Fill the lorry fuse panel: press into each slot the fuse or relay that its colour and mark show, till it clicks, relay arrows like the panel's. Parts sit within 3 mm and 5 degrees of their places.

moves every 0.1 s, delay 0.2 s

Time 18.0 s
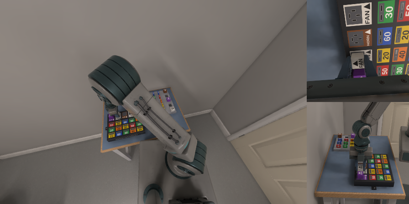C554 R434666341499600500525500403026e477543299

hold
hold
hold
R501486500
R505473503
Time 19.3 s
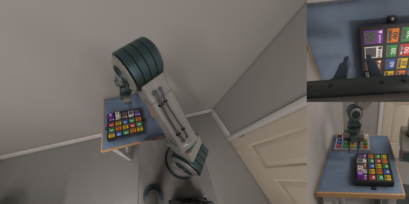C554 R462656361499600500525500403038e494536308

R553500536
R553500536
R553500536
R552500536500500499500
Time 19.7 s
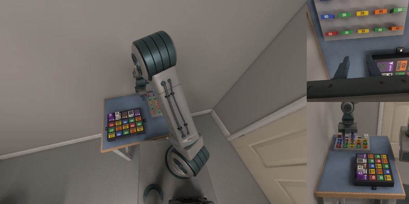C554 R484656377499600500525500403038e503537317

R553500536
R553501535
R551505534
R546512531
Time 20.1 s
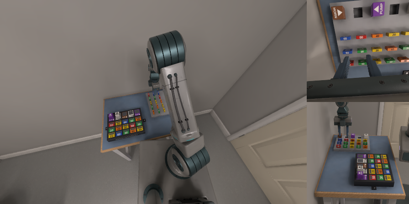C554 R506656392500600500525500403038e512541327

R532520522
R518523512
R506516505
R501506501
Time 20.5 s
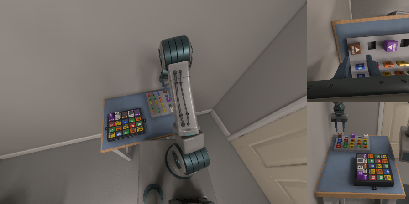C554 R523662404500600500525500403038e518548337

hold
hold
R501508500500501500500
R501515500
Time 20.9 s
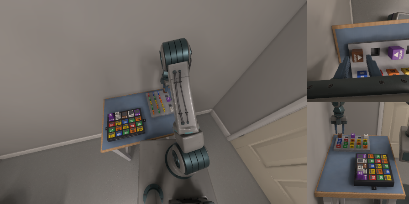C554 R523665404500600500525500403038e518549338

R501516500
R500511500
R500505500
hold
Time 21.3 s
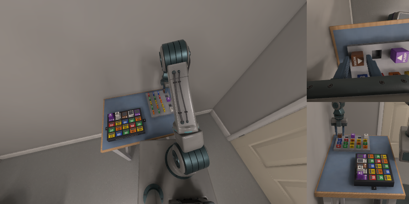C554 R524670404500600500524500403038e518552341

hold
R500500500500500500461
hold
hold
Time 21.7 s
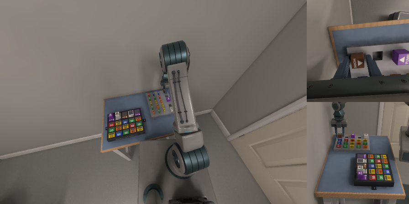C554 R524671405500600500524500403033e518552341

hold
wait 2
R500487500
R500473499500499500500
R497465497500492500500
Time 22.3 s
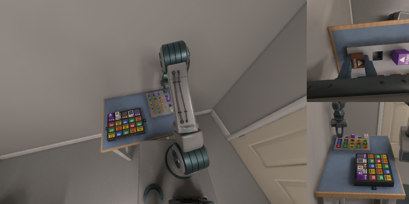C554 R524669404500600500524500403026e518551340

R493466494500483500500
R485473489500475500500
R477481483500471500500
R472489479500469500500
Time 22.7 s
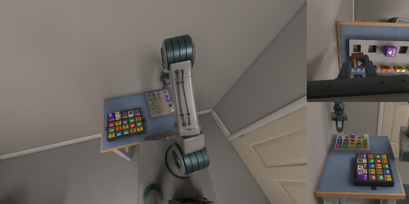C554 R520656402500600500545501411026e520543332

R470494478500468500500
R470498478500468500500
R470499478499468500500
R470500477499468500500
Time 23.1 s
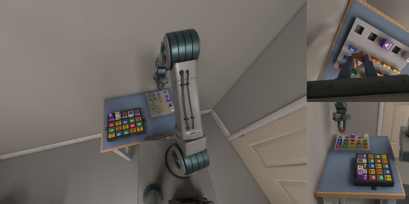C554 R508653393500600501581501441026e519537326

R470500477500468500500
R470500477500469500500
R470500478500469500500
R470500478500468500500
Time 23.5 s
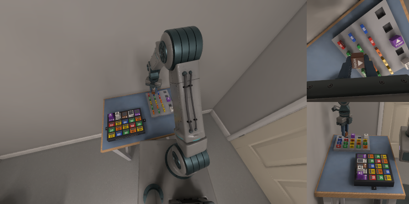C554 R496653383500600500599500484026e517535321

R470500478500468500500
R470499477500469500500
R470500478500469500500
R470500478500469500500
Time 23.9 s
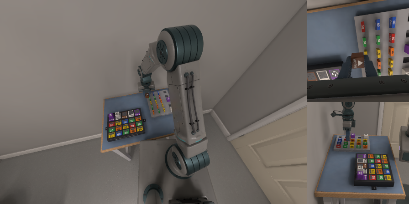C554 R483653373500600500595500531026e516533318

R470500478499468500500
R470500477500468500500
R470500478500469500500
R470500478500469500500
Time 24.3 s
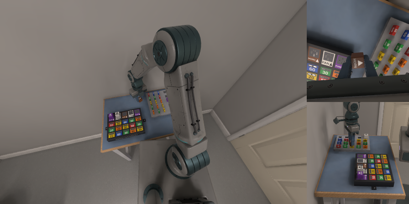C554 R470653363500600500571500571026e513533316

R470500478500468500500
R470500478500468500500
R470500478500469500500
R470504478500469500500
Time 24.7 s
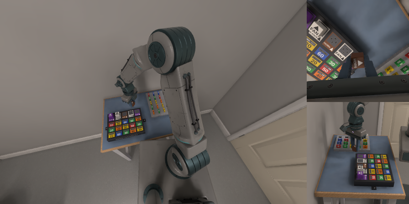C554 R458653353500600500531500595026e510533316

R472509479500469500500
R480518484500472500500
R487523490500477500500
R494519496500487500500
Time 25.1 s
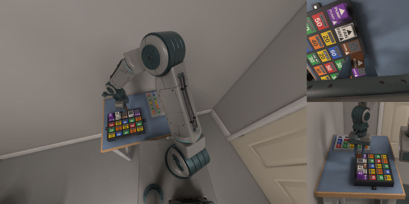C554 R447657345500600500486500599026e504537318

R498511499
hold
hold
hold
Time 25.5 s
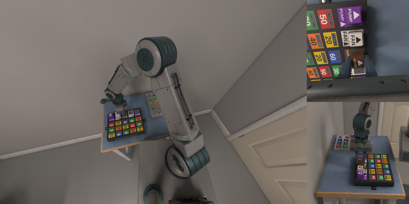C554 R445662344500600500475500597026e502540321

R501503500
R501506500
R500509500
R500511500
R500515500
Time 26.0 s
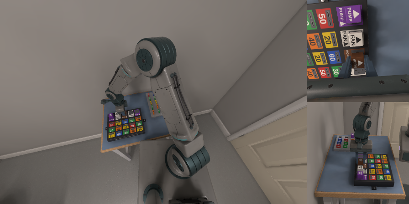C554 R445664344500600500475500597026e501541321

R500520500
R500519500
hold
hold
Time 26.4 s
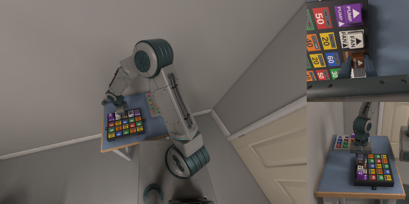C554 R444667344500600501475499597026e499542323

R501507500
R501500500
R501499500
hold
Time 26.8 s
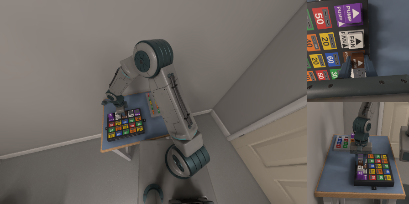C554 R445666344500600500475500597026e500542322

hold
R500499500500500500510
R500499500500500500509
hold
hold
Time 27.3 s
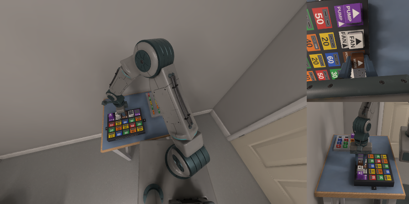C554 R445666344500600500475500597036e500542322

hold
hold
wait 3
R501485500
R505472500500501500500
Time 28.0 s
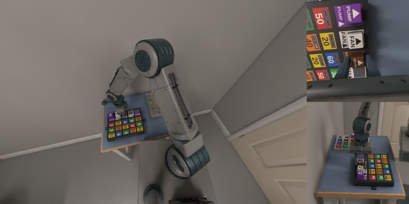C554 R445666344500600500475500597035e500542322

R525473503500507500500
R546485506500515500500
R558494508500523500500
R560498507500527500503
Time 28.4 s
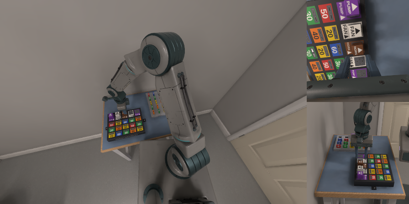C554 R455657345500600500486500599035e509534317

R560499507500529500500
R560500508499529500500
R561500508499529500500
R561500508500529500500
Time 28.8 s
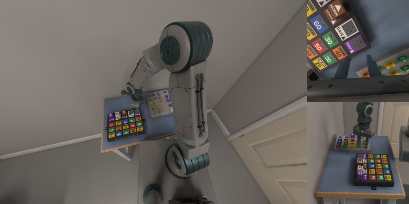C554 R480656349500600500527500596038e520528311

R560500508500529500500
R560500507500529499500
R560500508500529499500
R560501508500528500500
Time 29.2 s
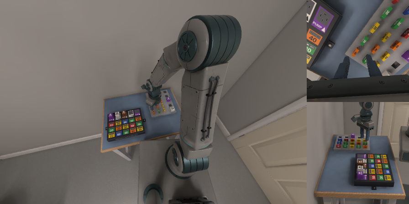C554 R506656353500600500565500576038e529525308

R559506507500528500500
R554512507500528500500
R537519505500526499500
R521523503500521499500
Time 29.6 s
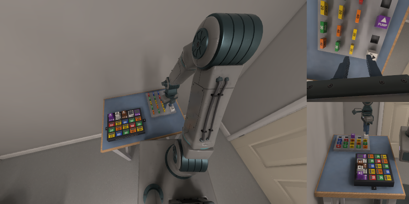C554 R530659356499600500590501543038e537526309

R508516501500512499500
R502506500
R499500500500500500500
hold
